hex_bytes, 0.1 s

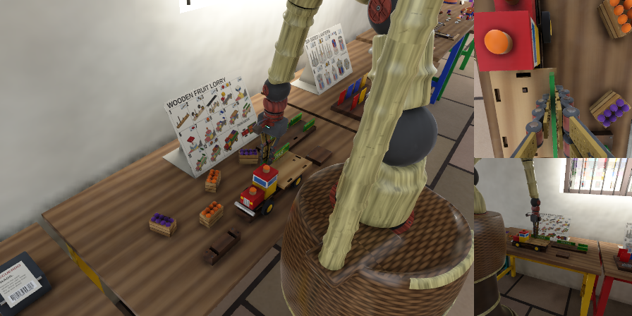R 141 754 956, 0 100 0, -77 0 64, 6. Base. Camera 871, 3 62 79, 100 -4 0

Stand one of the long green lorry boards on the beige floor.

8018117F48728087FFFFF800800800
